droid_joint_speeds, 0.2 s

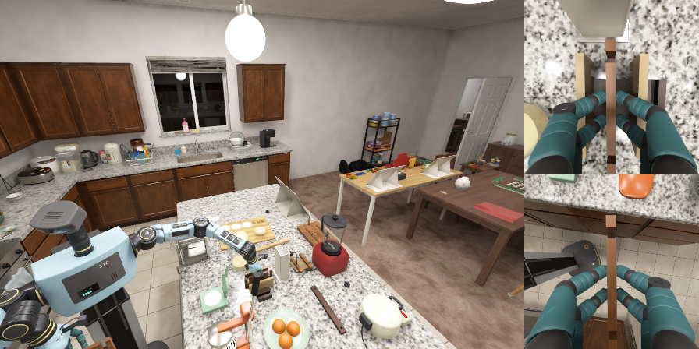R joints 92 49 -60 115 -74 103 -89, 402 -130 357, 8 24 -97, 94 -34 -1, 5, tips 19 -11 130, 19 11 130, -19 11 130, -19 -10 130. L joints 59 75 -69 65 -106 69 -36, 473 630 81, 12 23 -97, 88 -48 0, 6, tips 19 10 130, 19 -12 131, -19 -11 130, -19 11 130. Torso joints 824. Base. Camera 1104 -56 1127, -60 70 -40, 76 64 -2

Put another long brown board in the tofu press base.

[0.00, 0.00, 0.00, 0.00, 0.00, 0.00, 0.00, 1.00, 0.000, 0.000, 0.000, 0.000, 0.000, 0.000, 0.000, 0.000, 0.000, 0.000, 0.000, 0.000, 0.16, 0.09, 0.09, 0.13, -0.03, 0.26, -0.02, 1.00, 0.000, -0.006, -0.006, 0.000, 0.000, -0.005, 0.000, 0.000, 0.000, 0.000, 0.000, 0.000, 0.000, 0.000, 0.000, 0.00]
